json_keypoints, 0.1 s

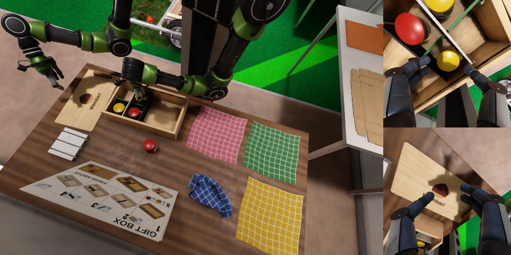R 483 -417 130, -1 1 -100, -49 -87 0, 49, tips 0 -34 145, 12 33 147, -12 33 146. L 295 -112 101, 0 0 -100, -50 -87 0, 64, tips 0 41 145, 12 -40 146, -12 -40 146. Base. Camera 590 344 813, -38 -18 -91, -57 82 7
{"right": {"points": [484.3, -417.7, 249.9, 500.5, -386.8, 129.9, 466.3, -447.2, 129.9], "thumb": [0.0, -33.8, 145.1], "index": [11.5, 32.5, 146.5], "middle": [-11.5, 32.8, 146.4]}, "left": {"points": [295.1, -111.9, 220.8, 274.6, -148.5, 100.8, 316.2, -75.5, 100.8], "thumb": [0.0, 41.4, 145.3], "index": [11.5, -39.9, 146.5], "middle": [-11.5, -39.7, 146.5]}, "base": [0.0, 0.0, 0.000]}

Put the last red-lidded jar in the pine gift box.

{"right": {"points": [484.4, -417.7, 249.8, 500.6, -386.8, 129.9, 466.3, -447.2, 129.8], "thumb": [0.0, -33.5, 145.1], "index": [11.5, 32.3, 146.6], "middle": [-11.5, 33.1, 146.4]}, "left": {"points": [312.8, -90.3, 246.2, 293.4, -128.4, 126.2, 332.6, -52.1, 126.3], "thumb": [0.0, 42.2, 145.3], "index": [11.5, -41.0, 146.5], "middle": [-11.5, -40.3, 146.4]}, "base": [-0.1, 0.0, 0.000]}
